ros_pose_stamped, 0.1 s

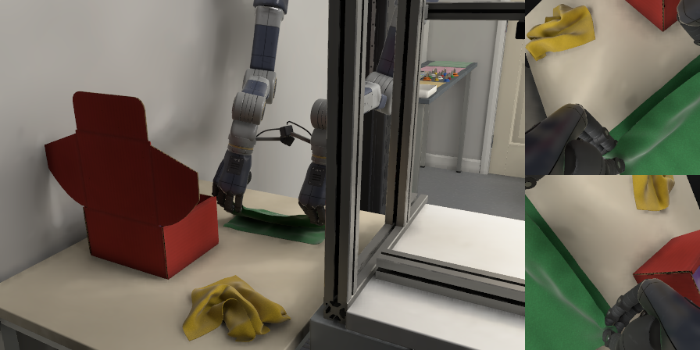R 477 -101 50, -36 -31 -88, 88 20 -43, 0, tips 14 43 123, 21 56 125, 4 56 125, -12 51 122, -27 53 109. L 455 100 49, -42 -3 -91, -91 1 42, 0, tips 14 -38 125, 21 -50 126, 4 -47 126, -12 -47 122, -28 -49 109. Base. Camera 1452 559 549, -81 -49 -34, -51 86 -3
right_pose: {position: {x: 0.4771, y: -0.1010, z: 0.0501}, orientation: {x: -0.585, y: -0.773, z: 0.240, w: 0.050}}
right_gripper: {position: 0.0000}
right_thumb: {thumb_x: 0.0143, thumb_y: 0.0435, thumb_z: 0.1226}
right_index: {index_x: 0.0212, index_y: 0.0559, index_z: 0.1253}
right_middle: {middle_x: 0.0039, middle_y: 0.0556, middle_z: 0.1247}
right_ring: {ring_x: -0.0124, ring_y: 0.0510, ring_z: 0.1215}
right_little: {little_x: -0.0271, little_y: 0.0528, little_z: 0.1094}
left_pose: {position: {x: 0.4550, y: 0.0996, z: 0.0485}, orientation: {x: 0.690, y: -0.691, z: -0.144, w: 0.163}}
left_gripper: {position: 0.0000}
left_thumb: {thumb_x: 0.0141, thumb_y: -0.0380, thumb_z: 0.1255}
left_index: {index_x: 0.0211, index_y: -0.0504, index_z: 0.1256}
left_middle: {middle_x: 0.0041, middle_y: -0.0474, middle_z: 0.1256}
left_ring: {ring_x: -0.0122, ring_y: -0.0468, ring_z: 0.1218}
left_little: {little_x: -0.0278, little_y: -0.0488, little_z: 0.1094}
base: {forward: 0.0000, left: 0.0000, turn_left: 0.000}

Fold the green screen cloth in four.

right_pose: {position: {x: 0.4793, y: -0.1009, z: 0.0482}, orientation: {x: -0.584, y: -0.774, z: 0.238, w: 0.051}}
right_thumb: {thumb_x: 0.0166, thumb_y: 0.0501, thumb_z: 0.1203}
right_index: {index_x: 0.0206, index_y: 0.0497, index_z: 0.1230}
right_middle: {middle_x: 0.0041, middle_y: 0.0545, middle_z: 0.1235}
right_little: {little_x: -0.0270, little_y: 0.0528, little_z: 0.1094}
left_pose: {position: {x: 0.4571, y: 0.0995, z: 0.0462}, orientation: {x: 0.689, y: -0.690, z: -0.147, w: 0.167}}
left_gripper: {position: 0.0003}
left_thumb: {thumb_x: 0.0159, thumb_y: -0.0517, thumb_z: 0.1207}
left_index: {index_x: 0.0209, index_y: -0.0442, index_z: 0.1232}
left_middle: {middle_x: 0.0045, middle_y: -0.0439, middle_z: 0.1238}
left_little: {little_x: -0.0277, little_y: -0.0487, little_z: 0.1094}
base: {forward: -0.0002, left: 0.0000, turn_left: 0.000}
